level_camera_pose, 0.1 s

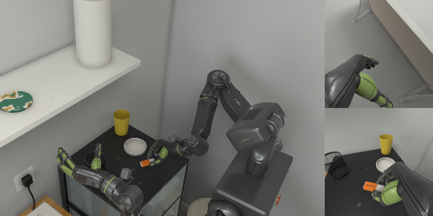R 47 1062 1030, -58 78 -23, -37 0 93, 7, tips 16 31 124, 16 63 125, 6 44 64, -10 41 57, -21 40 52. L -184 825 830, -37 -17 91, 92 8 38, 96, tips 15 12 123, 21 -106 124, 4 -106 125, -13 -107 122, -28 -104 102. Camera 2011, 5 61 79, 100 -9 0
R512765507442578477463500593007t500500500i500500500m500500500r500500500l500500500 L454706457463483591592508538096t500500500i500500500m500500500r500500500l500500500

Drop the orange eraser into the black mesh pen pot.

R512765507442578477462500593000t501507498i501492498m500501499r499501499l500501499
